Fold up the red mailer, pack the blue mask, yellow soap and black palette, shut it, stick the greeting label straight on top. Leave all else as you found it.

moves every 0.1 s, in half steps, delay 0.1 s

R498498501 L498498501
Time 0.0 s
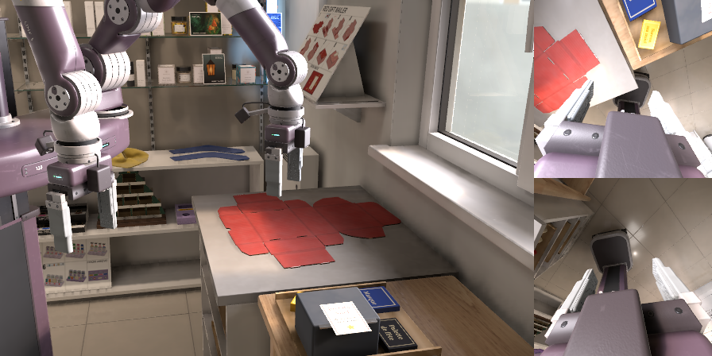C518 R424594459499600501458500409094e395473468 L506592516500600500459500409094e459487538

B500502504
B501507513
B503515526
B504523539
B505529550
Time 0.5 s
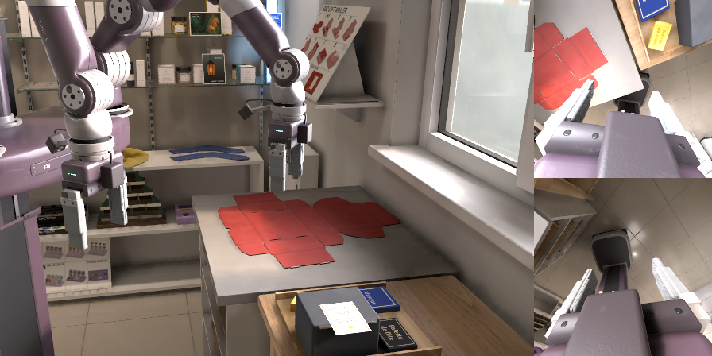C518 R432594468499600501465501406094e403473475 L509591530500600501465501406094e462487550

R501498507 B505534560
B505538567
B506541572
B506543575
B506543575
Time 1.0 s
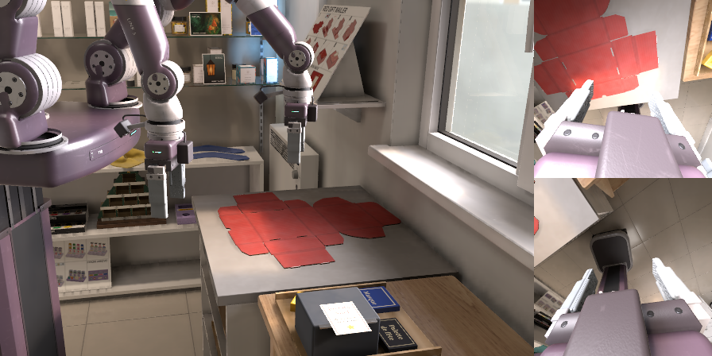C518 R455594504499600501490500401094e425473503 L514591584499600500490500400094e463487590

B505541573
B505538568
B505534560
B505529551
B504523540
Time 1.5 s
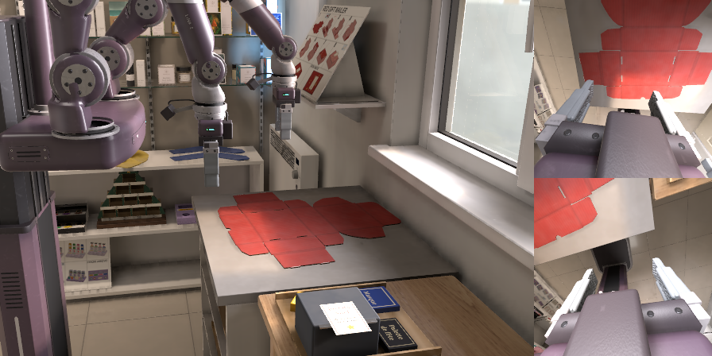C518 R468594543499600500514500401094e439473534 L506592635500600499514500401094e455487628

B503516528
B501508514
hold
hold
hold
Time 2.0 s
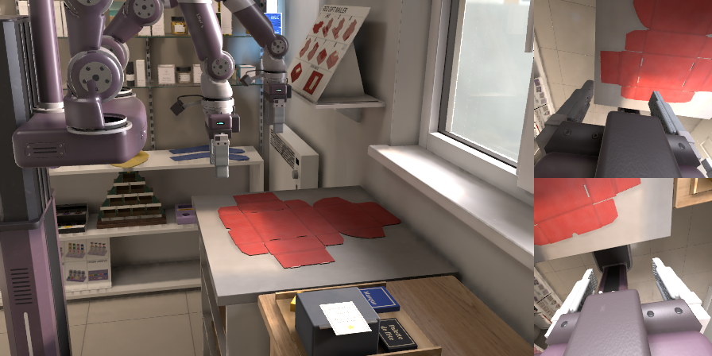C518 R469594551499600500519500402094e441473542 L503591645499600500520500402094e452487636

hold
hold
hold
hold
hold
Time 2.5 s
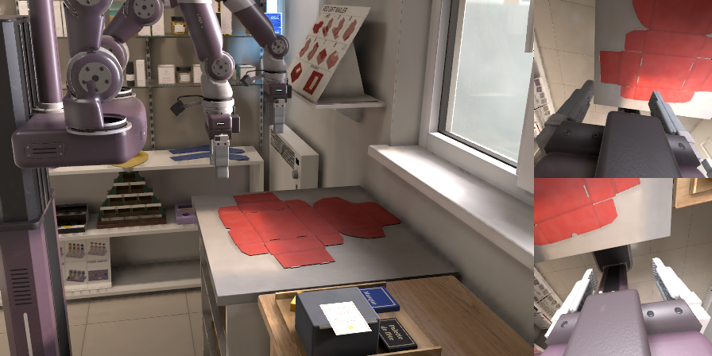C518 R469594551499600500519500402094e441473542 L503592645499600500520500402094e452487636

R531502526504498499481 L497508467496496495469
R564506554506496498462 L496520437491494492460
R577510564507494497500 L497524426490494490460
R578510565509494498481 L497524426490492490460
R577508567510494497500 L495524424490492490460
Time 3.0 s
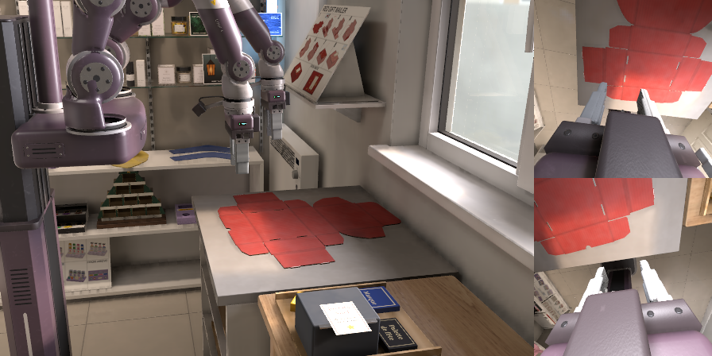C518 R485596564500600505523505403037e451479547 L502596631506600494524492403023e452487630

R574506566509494495482 L494520428490494490477
R575506565509496495500 L495512455492496493500
R577508567510496497481 L496504485
R577508567510494497500
R573508562509494495500 L497498500
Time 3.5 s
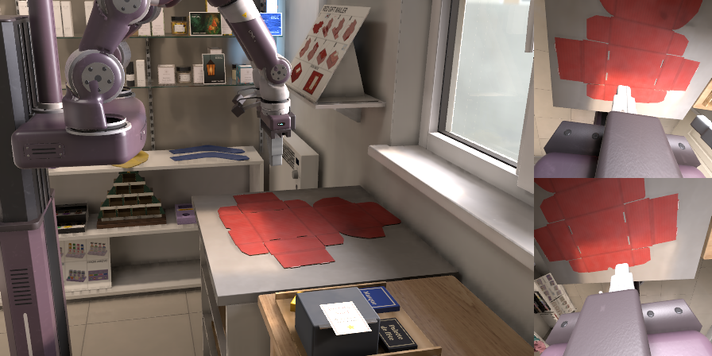C518 R506599581501599513527512405000e463489555 L502600621511599489527487405000e452488626

R544504539
hold
R498496501
R497498500502500499500
hold
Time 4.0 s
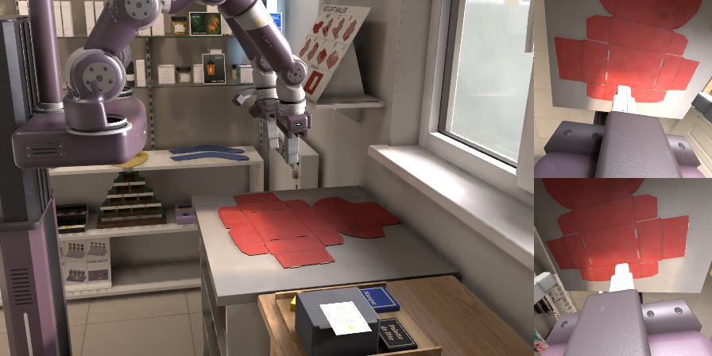C518 R512599586503599515529514405000e465493557 L501599621511599489527486405000e452488626

R499500498
L500500500
R497504500e500508500 L499506498e503510500
R497516500e500522500 L497518500e503522500
R497532500e502536499 L497532500e501534502
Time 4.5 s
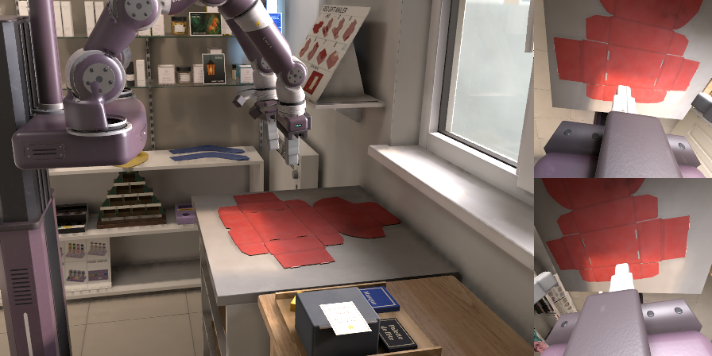C518 R512601586503599515529514405000e465493557 L502601621511599489527486405000e452488626

R499544498e504544502 L498542501e503544500
R500550500e506548501 L499548498e506550501
R500546500e504548502 L499548498e506548501
R497542500e503544500 L497542500e503544500
R497538500e500540500 L497538500e501542502
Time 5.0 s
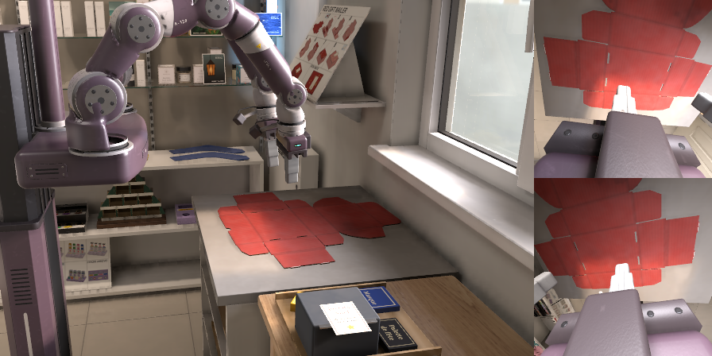C518 R512614586503599515529514405000e466507557 L502615621511599489527486405000e453502626

R497538500e500542500 L497536500e500542500
R499538498e500542500 L497538500e500542500
R499538498e502542499 L497540500e503544500
R499536498e500540500 L499538498e503542500
R497538500e500540500 L499536498e502540499
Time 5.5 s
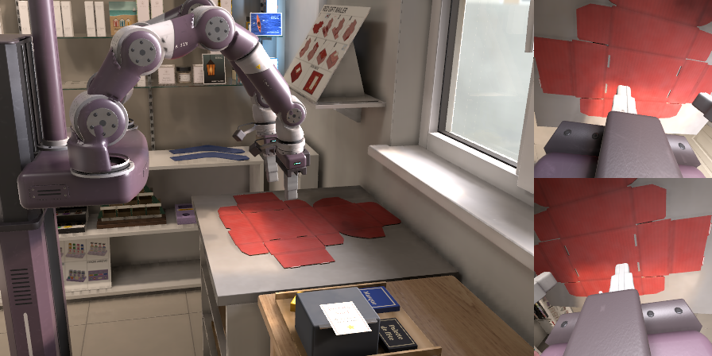C518 R512625586503599515529514405000e466518557 L502626621511599489527486405000e453513626

R497536500e500540500 L497534500e500540500
R497532500e500538500 L498534501e498540501
R500524500e499534498 L498526501e496534501
R500512500 L497512500
R497502500
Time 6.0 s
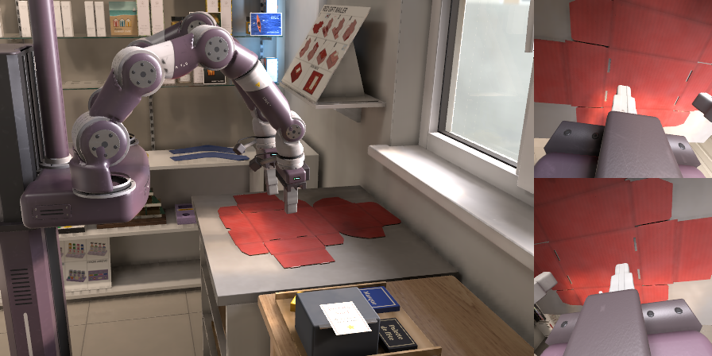C518 R512633586503599515529514405000e465527557 L502633621511599489527486405000e452521626

L499498498
hold
hold
R500526500 L500526500
R500552503 L503550500
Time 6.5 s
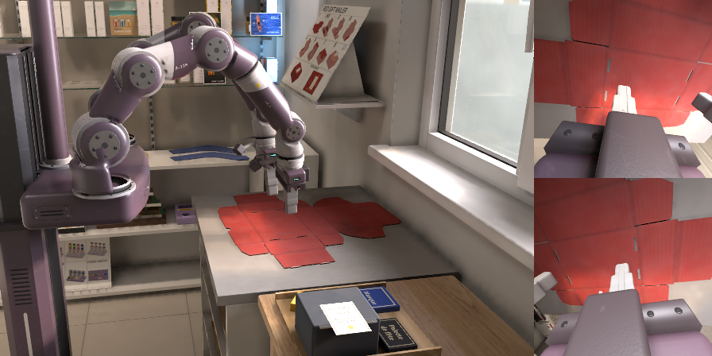C518 R512634586503599515529514405000e465526557 L502634621511599489527486405000e452521626

R501564504 L504560502
R500558503 L504554502
R498542501 L500540500
R497526500 L499524498
R499512498 L496510498
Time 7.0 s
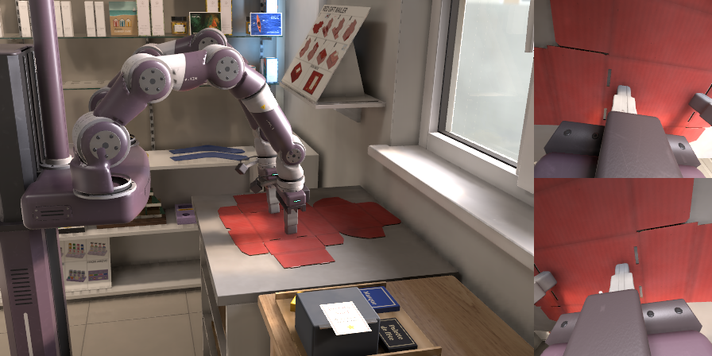C518 R512648587502599515529514405000e470536559 L503647621510599489527486405000e459531627

hold
hold
R499506498
R496506498
R488504492500502500500 L492504493500502503500
R479506483500504500500 L486504486498506501500
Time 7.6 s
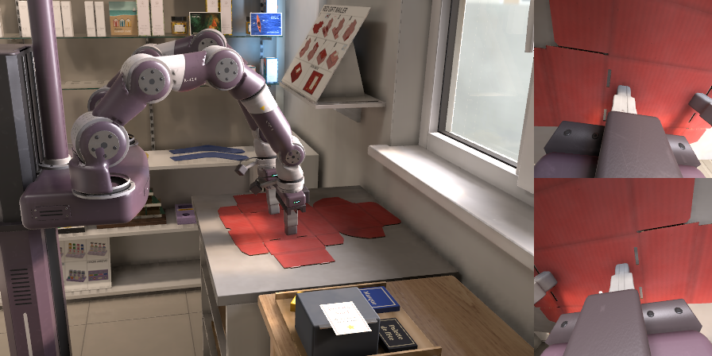C518 R512648587503599515528514405000e470536559 L503647621510599489527486405000e459532626

R472506478500506500500 L482506481500508500500
R470506475501508502500 L481506479500508500500
R471506477500508503500 L482506481500506500500
R474506480498508501500 L482506481498506501500
R471508480498508501500 L482506481500508503500
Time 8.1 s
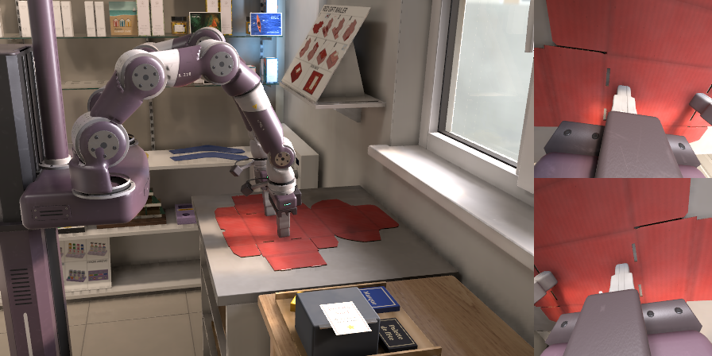C518 R506648582505599515522514403000e468533557 L499647617510599488520486403000e458530624

R471508480500506503500 L483506483501508502500
R480508485500504503500 L489506486
R489506493 L492504491
R495494497 L495494494498500501500
R498482494498500501500 L498480501
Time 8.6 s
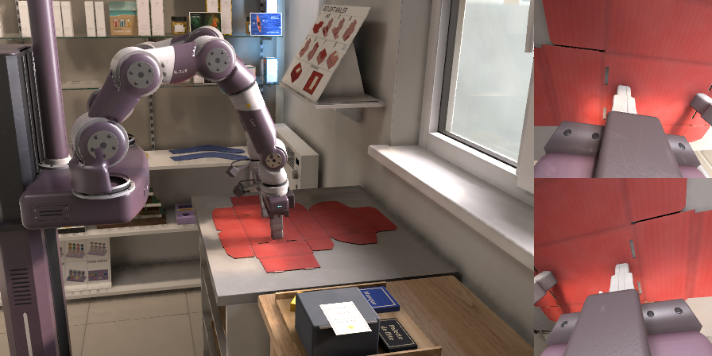C518 R503648580505599515519514403000e467532556 L497647615509599489516487402000e457530623

R517466476491500502500 L504464527505498503500
R537456457483498501500 L512458557513498507500
R551466446480500501500 L522468572516498507500
R559482445483500501500 L529482577516498507500
R563494444487500500500 L536494576512498506500
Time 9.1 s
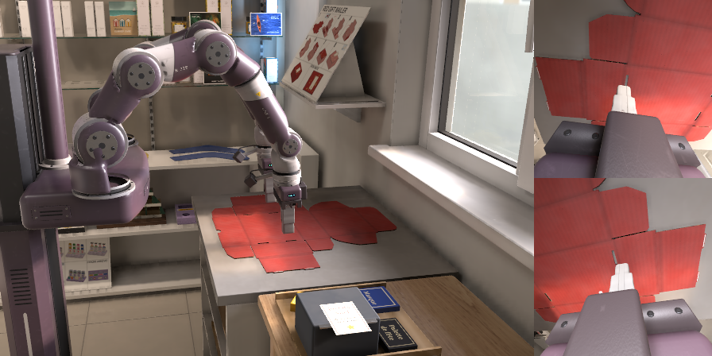C518 R513640569503600504519503402000e469529552 L502639629504600498518497402000e457527628

R564502446489500499500 L539500577510498502500
R564504446490500498500 L539504577511500501500
R560504450492502496500 L536504571511500501500
R538502467495502497500 L522502544
R511500488496500498500 L507500515
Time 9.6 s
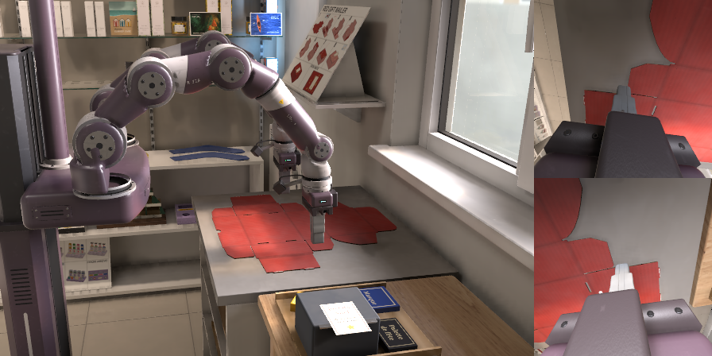C518 R529641557504600497518496402000e476536547 L512640646502600505519505402000e461534635

hold
hold
R499498498
hold
R503510503 L498510501500498500500
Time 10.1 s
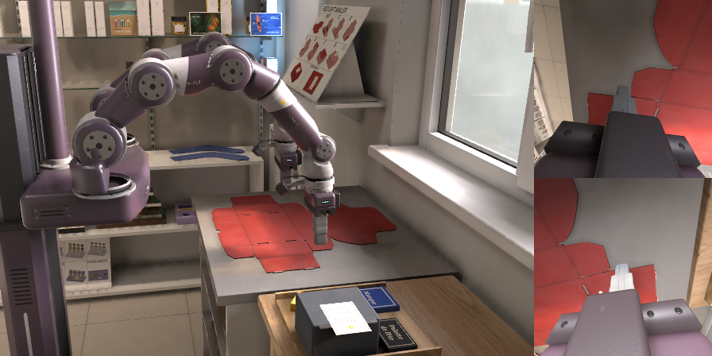C518 R529641556504600496519495402000e476536547 L512640646502600506519505402000e461534635

R508528509500496500500 L496528501500496500500
R510536512500494500500 L496538501500494500500
R507536512 L499536498
R502526512500498497500 L498524494
R497510515 L502508486
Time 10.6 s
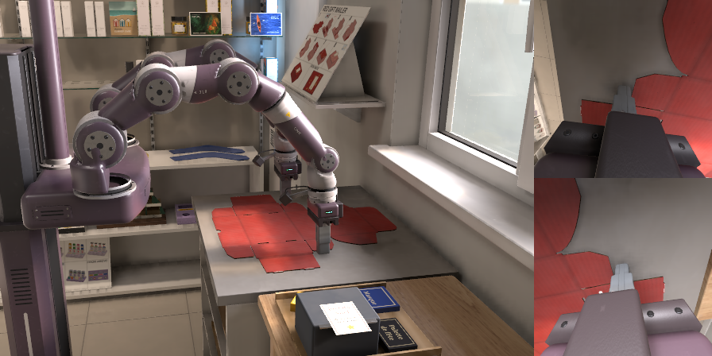C518 R531649559504600495522495403000e479542549 L512648646501600506522505403000e463539636

R495504517 L502504483
hold
hold
hold
R498502504 L499500496
R498498504 L501496494
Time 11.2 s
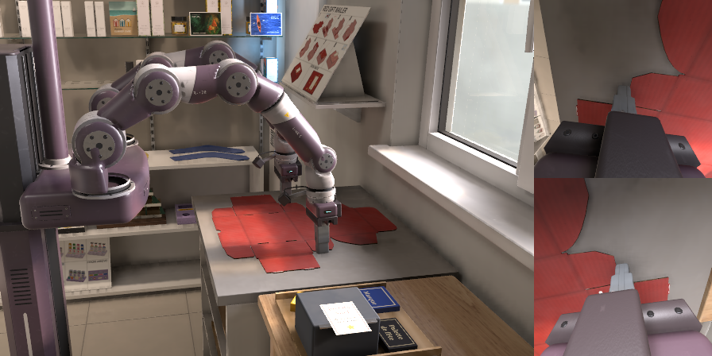C518 R530649561505600495522494403000e479543550 L512648645501600506522506403000e464540635

R497492505 L501490494
R497484505 L501482494
R496476508 L499476493
R494470512 L500470487499500498500
R493466516 L501466482
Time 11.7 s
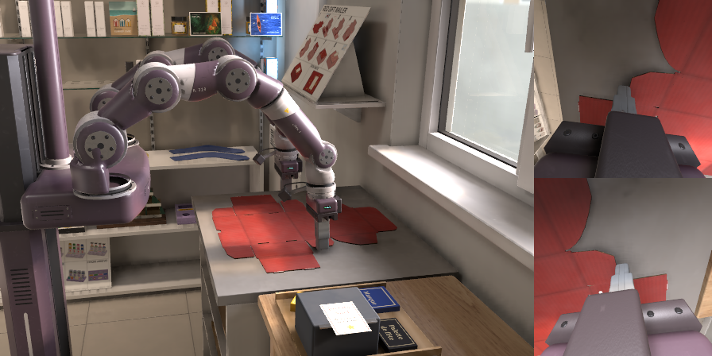C518 R530646561505600495522494403000e478541550 L512645644502600507522506403000e463538634

R493464521 L504464476
R491464530 L508464468
R491468530504500502500 L506468469
R499492493510500502500 L498492504490500498500
R508520453517500505500 L489520544483500495500
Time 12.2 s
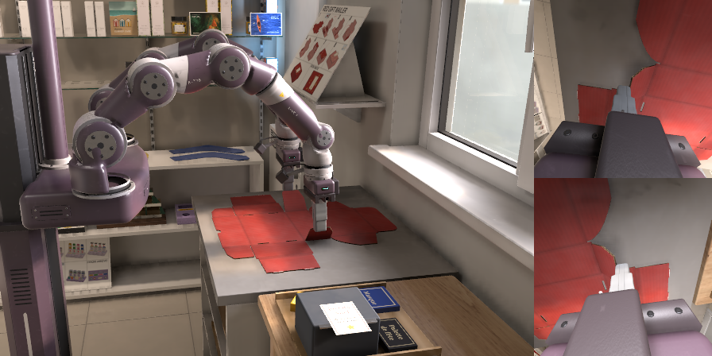C518 R529637567505600496522495403000e475535552 L513636639502600506522505403000e461532631

R511546456522500505500 L488546546479500493500
R504562479522498505500 L492562522477502493500
R497544500521498504500 L499544498477502493500
R494512515524500504500 L503512485477500493500
R491488518528500506500 L502488480474500493500
